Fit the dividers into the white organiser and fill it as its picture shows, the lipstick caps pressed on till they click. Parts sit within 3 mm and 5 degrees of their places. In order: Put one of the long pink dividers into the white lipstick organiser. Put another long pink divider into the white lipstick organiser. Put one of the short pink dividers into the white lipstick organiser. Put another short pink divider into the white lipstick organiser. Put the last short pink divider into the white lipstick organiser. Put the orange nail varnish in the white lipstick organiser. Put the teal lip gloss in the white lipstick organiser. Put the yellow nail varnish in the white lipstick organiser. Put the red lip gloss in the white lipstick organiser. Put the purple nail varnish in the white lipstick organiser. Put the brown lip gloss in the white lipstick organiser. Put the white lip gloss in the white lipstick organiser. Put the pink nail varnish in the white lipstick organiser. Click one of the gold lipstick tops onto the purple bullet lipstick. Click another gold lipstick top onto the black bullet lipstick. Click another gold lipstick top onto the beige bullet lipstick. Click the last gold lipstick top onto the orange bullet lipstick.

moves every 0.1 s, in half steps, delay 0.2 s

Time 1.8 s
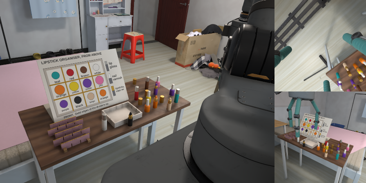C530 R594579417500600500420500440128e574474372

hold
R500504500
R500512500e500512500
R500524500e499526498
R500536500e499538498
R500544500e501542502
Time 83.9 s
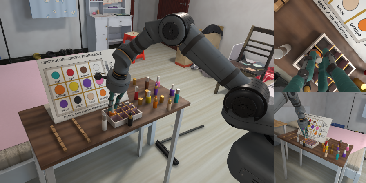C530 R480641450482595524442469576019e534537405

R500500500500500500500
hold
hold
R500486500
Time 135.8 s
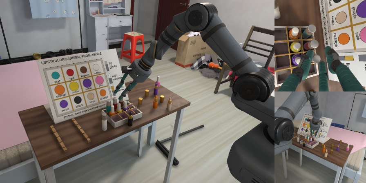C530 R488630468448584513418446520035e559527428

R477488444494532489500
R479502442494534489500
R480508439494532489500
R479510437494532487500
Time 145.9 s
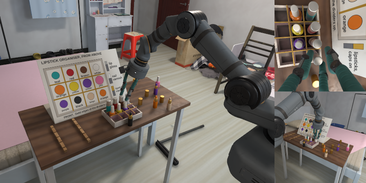C530 R495637474470595508407469521032e551537430

R509436509501504502503
R528448535502508506503
R551470563503512508503
R563488580503516509496
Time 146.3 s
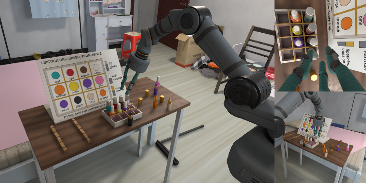C530 R497626476469594510408467523032e556531429

R563496582504516511500
R560498579506514511500
R562500578506516511500
R563500582506516511500
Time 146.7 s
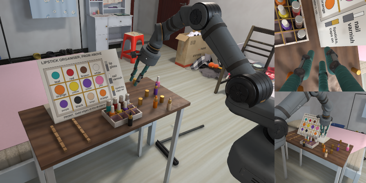C530 R510624493463592516414460532030e566530436

R563500582506516511500
R563500582506516511500
R563500580506516511500
R564500580506516511500
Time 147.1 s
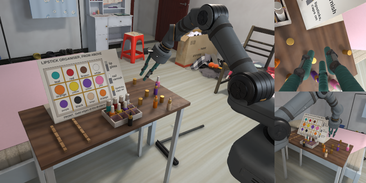C530 R525624512458587525423451541030e576533445

R565500582506516511500
R563500582506516511500
R561504581506516511500
R560516579508514510500
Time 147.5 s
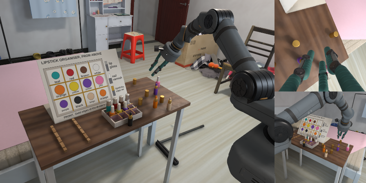C530 R539624530455583533432444548030e586539453

R556528572508514510500
R540542552505514509500
R522546528504512507500
R506530513
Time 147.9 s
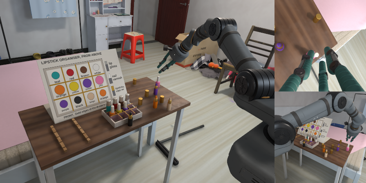C530 R551630545453578541442438552030e594549461

R499510503
hold
hold
R487490500
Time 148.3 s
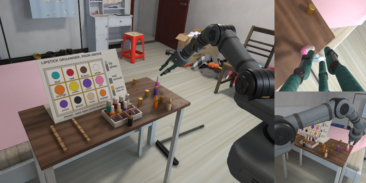C530 R552633546453577543444436553030e594551462

R474486498
R465504497
R465526497
R477538499
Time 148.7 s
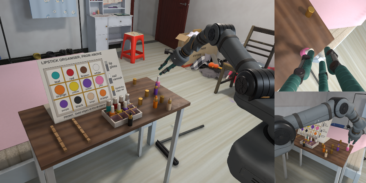C530 R547632546453577543444436553030e592552461

R492536501
R503528501
R502522499501500502482
R501512502
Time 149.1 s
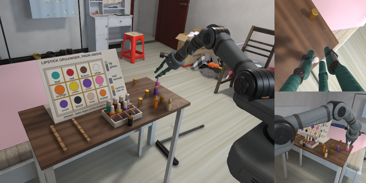C530 R544639546453577543444437553030e590557462

R500506500
R500502500
hold
hold
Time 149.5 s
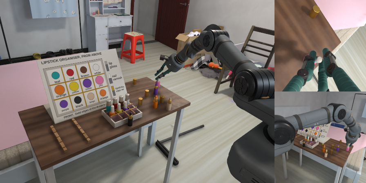C530 R544642546453577543444436553019e590558463

hold
R500502500500500500504
hold
hold
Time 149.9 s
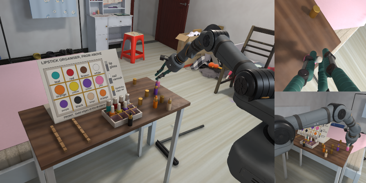C530 R544642546453577543444436553018e590558463

hold
R499486498
R499468496499498498500
R490444482499492498500
R479432463500488500500
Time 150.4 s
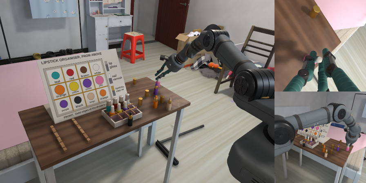C530 R544640546453577543444436553018e590555462

R467438437500484500500
R455454416500482500500
R449470405498482501490
R446482402497482499500
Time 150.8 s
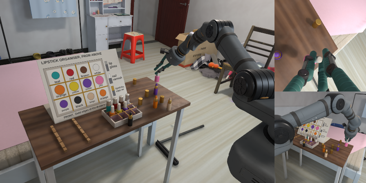C530 R539627536449577539439436547018e587541454

R446490402497482499500
R448494399497482499504
R448496399498482501500
R446498400500482500500
